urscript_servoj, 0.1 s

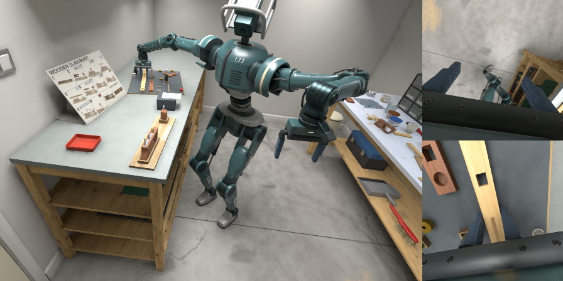R joints 85 90 -139 28 -38 67 -130, 141 -810 27, 2 1 -100, 84 -54 1, 29. L joints 9 107 -4 93 -73 95 -133, 353 535 268, -1 0 -100, 71 -71 -1, 110. Torso joints 429. Base. Camera 950 720 690, -59 -55 -58, -73 68 10
servoj([1.4881, 1.5666, -2.4336, 0.4972, -0.6689, 1.1760, -2.2708]) # right
rq_move(187) # right
servoj([0.1593, 1.8710, -0.0664, 1.6272, -1.2725, 1.6587, -2.3230]) # left
rq_move(0) # left
set_torso([0.429])
set_base([0.000, 0.000, 0.0000])

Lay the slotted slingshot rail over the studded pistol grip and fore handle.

servoj([1.4897, 1.5675, -2.4320, 0.4984, -0.6725, 1.1763, -2.2694]) # right
rq_move(219) # right
